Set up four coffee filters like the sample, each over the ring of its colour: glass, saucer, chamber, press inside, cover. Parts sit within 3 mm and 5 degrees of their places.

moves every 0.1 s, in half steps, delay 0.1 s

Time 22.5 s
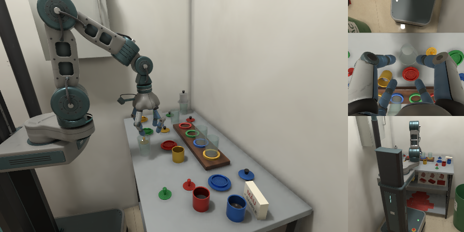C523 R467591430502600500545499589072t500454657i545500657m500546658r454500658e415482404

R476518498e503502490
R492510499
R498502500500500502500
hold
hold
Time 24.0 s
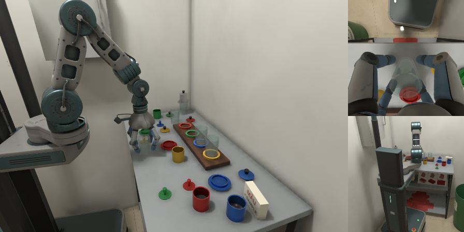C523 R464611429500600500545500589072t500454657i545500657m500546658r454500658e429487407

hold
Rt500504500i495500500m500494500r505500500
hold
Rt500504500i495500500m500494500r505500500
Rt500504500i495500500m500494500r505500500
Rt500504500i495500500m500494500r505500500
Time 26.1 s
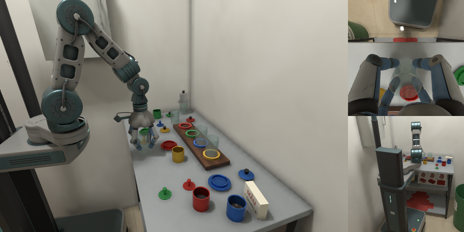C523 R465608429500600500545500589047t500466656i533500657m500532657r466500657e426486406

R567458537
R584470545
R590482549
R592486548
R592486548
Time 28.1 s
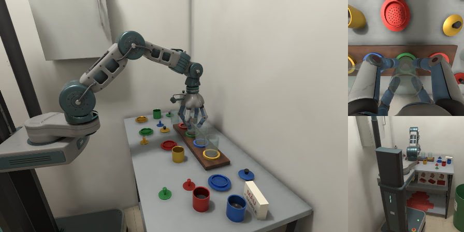C523 R521602460500600500545500589047t500466656i533500657m500532657r466500657e461508432

R500510500
R500510500
R500510500
R500510500
R500510500
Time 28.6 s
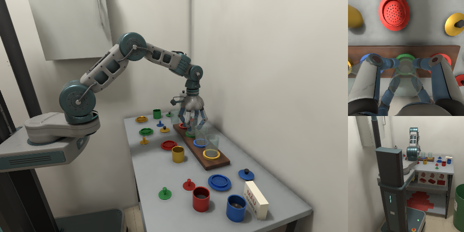C523 R521605460500600500545500589047t500466656i533500657m500532657r466500657e462509432

R500506498
R500498500
hold
hold
hold
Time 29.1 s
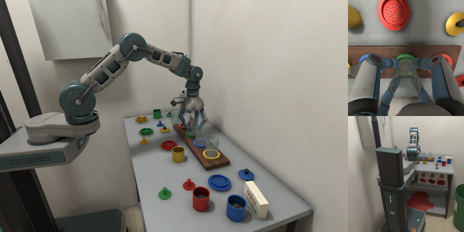C523 R521605460500600500545500589048t500466656i534500657m500532657r466500657e462509433

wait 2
R500500498t500506498i489500496m500489496r511500496
Rt500502499i497500499m500497499r503500499
Rt500499500i501500500m500501500r499500500
Rt500497500i503500500m500503500r497500500
Rt500495500i506500500m500506500r494500500
Rt500489501i511500500m500513500r488500500
Rt500492501i509500500m500511500r491500500
Rm500506500r495500500
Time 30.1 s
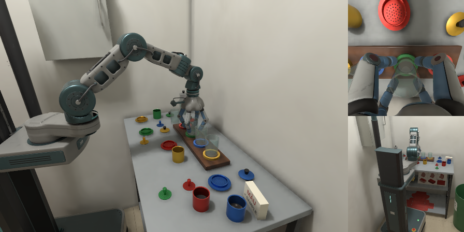C523 R521605460500600500545500589071t500455657i545500657m500545658r455500658e462509432

hold
hold
R500496500
R500484500
R500464500
R500438502
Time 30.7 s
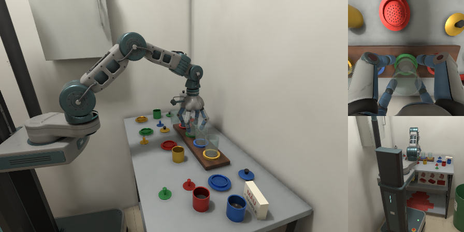C523 R521600460500600500545500589072t500455657i546500657m500546658r455500657e461507432

R497424508
R483432536
R469454565
R463478585
R459498590
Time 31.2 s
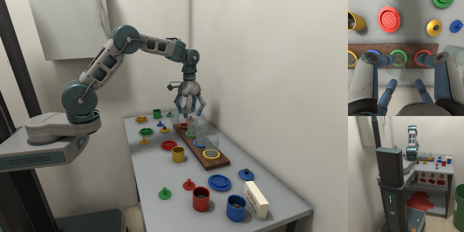C523 R516587471500600500545500589072t500455657i546500657m500546658r455500657e455502437

R459506592
R457508592
R458508594
R458508592
R461510588
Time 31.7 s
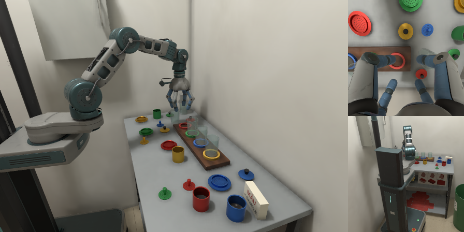C523 R505589496500600499545500589072t500455657i546500657m500546658r455500657e452504451

R464512577
R476518554
R486520529
R495514510
hold
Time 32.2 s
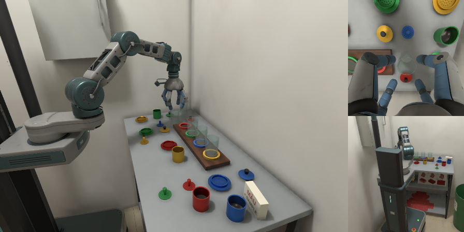C523 R499593508500600499545501589072t500455657i546500657m500546658r455500657e450507460

hold
hold
R502502498
R502516500
R500534500
R500558500
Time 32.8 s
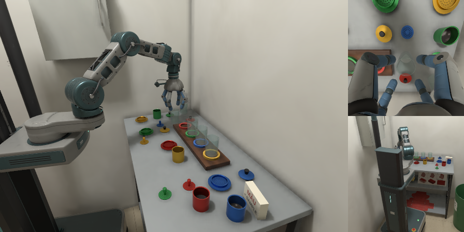C523 R499596508500600500545500589072t500455657i546500657m500546658r455500657e451508460

R500572498
R500566498e514532505
R500546500e510526501
R500524500e502508502
R500508500
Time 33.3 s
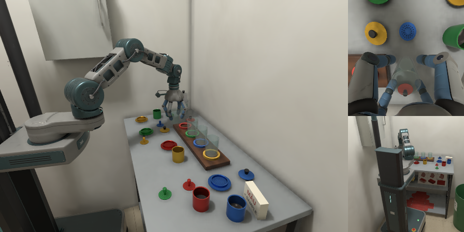C523 R499610508500600500545500589072t500455657i546500657m500546658r455500657e454514462

hold
hold
hold
hold
Rt500505500i496500500m500495500r505500500
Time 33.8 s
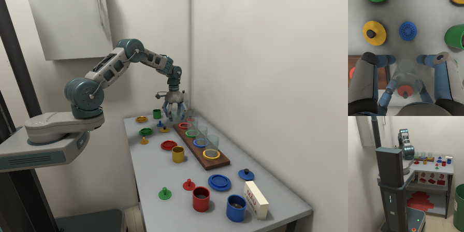C523 R499611508500600500545500589072t500455657i546500657m500545658r455500657e454514462

hold
Rt500505500i496500500m500495500r505500500
Rt500505500i496500500m500495500r505500500
Rt500505500i496500500m500495500r505500500
Rt500505500i496500500m500495500r505500500
Rt500505500i496500500m500495500r505500500
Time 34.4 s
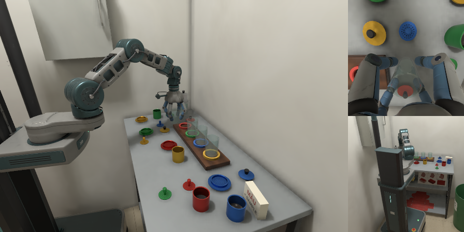C523 R499611508500600500545500589055t500463657i539500657m500537657r463500657e454514462

Rt500505500i496500500m500495500r505500500
Rt500500499i496500501m500500499r502500500
Rt500499500i496500501r499500500
R500498500i496500501
R500496500t500501500i499500499m500498500r503500499
R500488500t500505498i493500497m500492498r509500497
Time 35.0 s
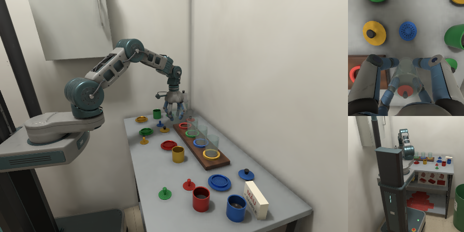C523 R499611508500600500545500589053t500464658i534500658m500537657r464500658e454514462

R500476500t500509497i487500495m500487496r515500495
R507458487t500510496i484500494m500484495r517500494
R517440468
R530438445
R540456424
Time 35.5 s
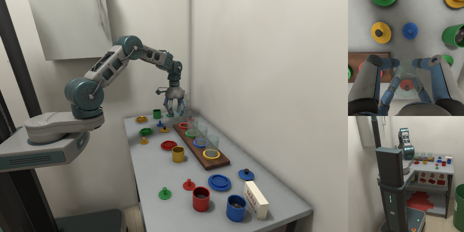C523 R502599502500600500545500589049t500467657i533500657m500534657r466500657e453508456

R547480414
R549496412
R538510431
R523522458
R510522481
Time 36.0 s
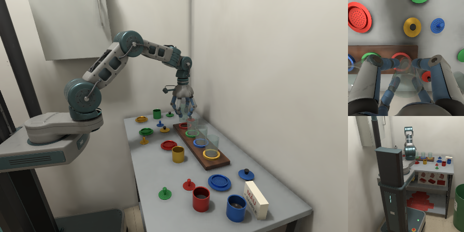C523 R512598484500600500545500589049t500467657i533500657m500534657r466500657e457507446

R503512494
hold
hold
hold
R498500500
R498504500502500498500
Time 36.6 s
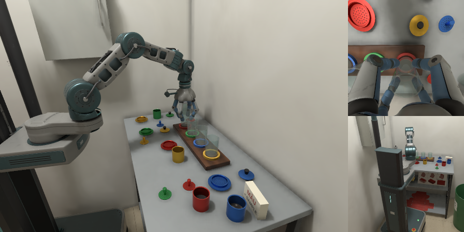C523 R513601483500600500545500589049t500467657i533500657m500534657r466500657e458508446

R500508500
R500510500502500498500
R500510500
R500510500
R498510500
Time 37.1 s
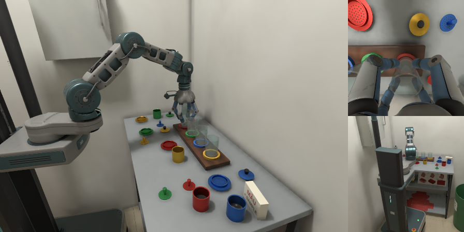C523 R513603483502600501545498589049t500467657i533500657m500534657r466500657e458508445

R500512500
R500510500
R500498500
hold
R500500500t500508498i486500495m500484494r517500494
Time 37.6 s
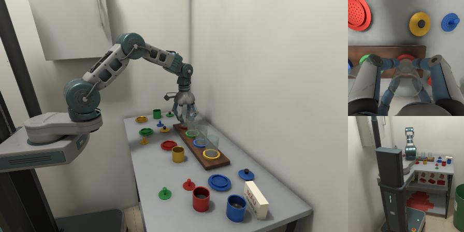C523 R513605483501600501545498589049t500467656i532500657m500534657r466500657e458509445

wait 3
Ri487500495m500485494r516500494
Rt500504499i494500498m500493498r508500498
Rt500499500i501500500m500501500r499500500
Rt500498500i502500500m500502500r498500500
Rt500496500i504500500m500504500r496500500
Rt500490500i510500500m500509500r491500500
Ri510500500r491500500
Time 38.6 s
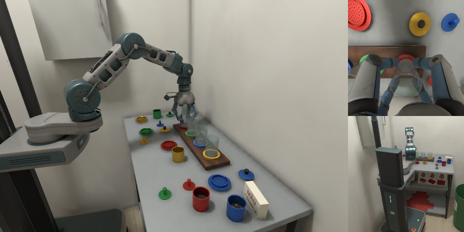C523 R513605483501600501545498589056t500463657i536500657m500538657r463500658e458509446

Rt500495500i507500500m500505500r494500500
hold
R500488500
R500470500
R498444500
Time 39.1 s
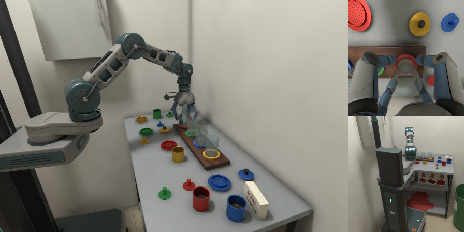C523 R513603483502600501545498589069t500456657i544500657m500544657r455500658e457507445

R496418498
R472418498
R435442495
R405480494498500502500
R395512493
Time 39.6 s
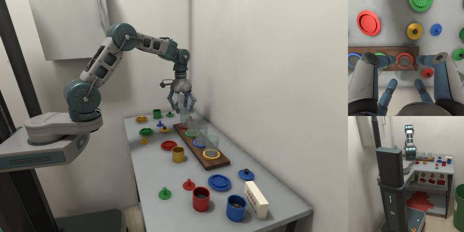C523 R504587482502600501545498589069t500456657i544500657m500544657r455500658e447496440

R395534493
R397544493
R397546493
R399546492
R403550494
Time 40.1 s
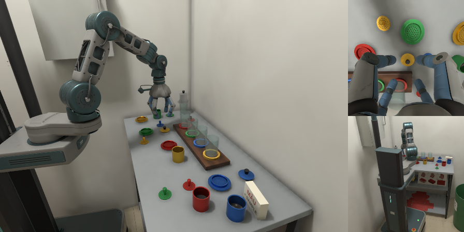C523 R477596480502600501545499589069t500456657i544500657m500544657r455500658e434490436

R409556494498498504500
R431554496
R462546497500500502500
R486530497
R496514498
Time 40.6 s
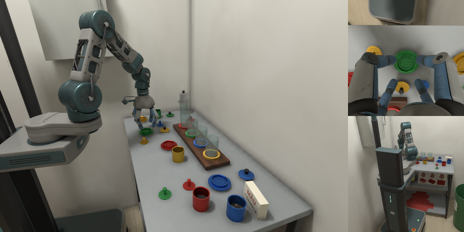C523 R459610479500600500545500589069t500456657i544500657m500544657r455500658e432490440

hold
hold
Ri499500500m500499500r502500499
R502502500t500501500i497500500m500497500r504500499
R500506500t500505499i492500498m500492498r509500498
R500510500t500502500i497500500m500497500r503500500
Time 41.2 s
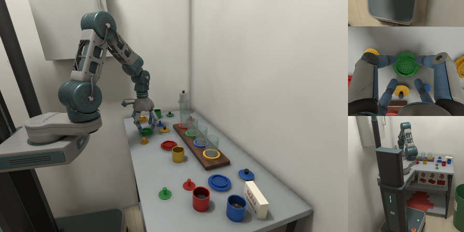C523 R459611479500600500545500589065t500457657i542500657m500541657r459500657e433491440

R500512502t500505499i492500498m500492498r508500498
R500512500t500499501i503500501m500503501r497500501
R500512500r496500501
R500510500
R500510500
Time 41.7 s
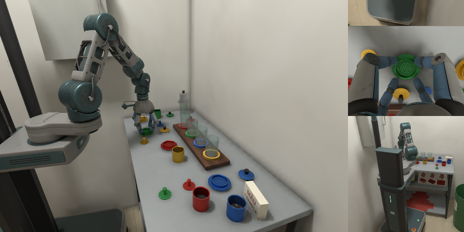C523 R459614479500600500545500589064t500458657i541500657m500541657r459500657e434492442

R500512500
R500512498
R500512500
R500510500
R500510500
